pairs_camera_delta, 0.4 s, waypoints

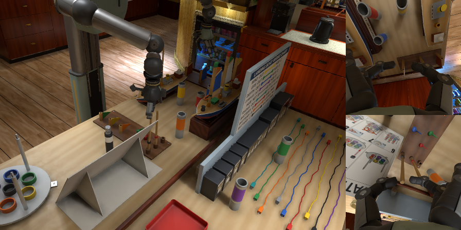R -95 -3 1155, -8 82 57, 14 -56 82, 24, tips 0 -22 129, 23 103 129, 0 20 131, -23 101 131. L 181 -380 1585, -8 82 57, -55 -51 66, 32, tips 0 26 129, 23 -103 129, 0 -24 131, -23 -103 129. Base. Camera 1726, 7 -82 -57

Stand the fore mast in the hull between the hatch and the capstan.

R: position x=-2 y=+26 z=+17 rotation rx=-0.1 ry=+0.0 rz=-0.1 grip=-1 thumb thumb_x=+0 thumb_y=+0 thumb_z=+0 index index_x=+0 index_y=+0 index_z=+0 middle middle_x=+0 middle_y=+0 middle_z=+0 ring ring_x=+0 ring_y=+3 ring_z=-3 | L: position x=+0 y=+0 z=+0 grip=+1 thumb thumb_x=+0 thumb_y=+0 thumb_z=+0 middle middle_x=+0 middle_y=+0 middle_z=+0 ring ring_x=+0 ring_y=+0 ring_z=+0 | base forward=+0 left=+0 turn_left=+0.0
